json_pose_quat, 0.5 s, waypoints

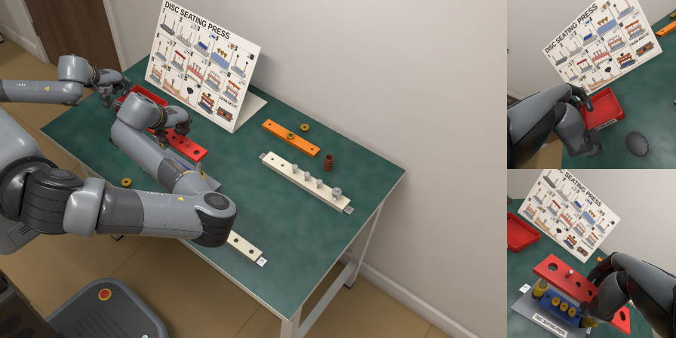R 484 -27 201, 0 0 -100, 100 8 0, 38, tips 16 17 123, 26 71 125, 6 71 124, -14 43 56. L 490 259 144, 0 0 -100, -97 -26 0, 19, tips 17 -22 108, 26 -70 109, 6 -44 75, -13 -40 67. Base. Camera -29 -815 1222, 45 42 -79, 69 -73 0
{"right": {"position": [0.484, -0.027, 0.201], "rotation": [0.001, -0.678, -0.735, -0.002], "gripper": 0.038, "thumb": [0.016, 0.017, 0.123], "index": [0.026, 0.071, 0.125], "middle": [0.006, 0.071, 0.124], "ring": [-0.014, 0.043, 0.056]}, "left": {"position": [0.490, 0.259, 0.144], "rotation": [0.001, 0.792, -0.610, 0.001], "gripper": 0.019, "thumb": [0.017, -0.022, 0.108], "index": [0.026, -0.070, 0.109], "middle": [0.006, -0.044, 0.075], "ring": [-0.013, -0.040, 0.067]}, "base": [0.000, 0.000, 0.000]}

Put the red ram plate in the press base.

{"right": {"position": [0.484, -0.027, 0.171], "rotation": [0.006, -0.678, -0.735, -0.003], "gripper": 0.023, "thumb": [0.019, 0.046, 0.116], "index": [0.025, 0.056, 0.121], "middle": [0.006, 0.058, 0.120]}, "left": {"ring": [-0.013, -0.040, 0.066]}}
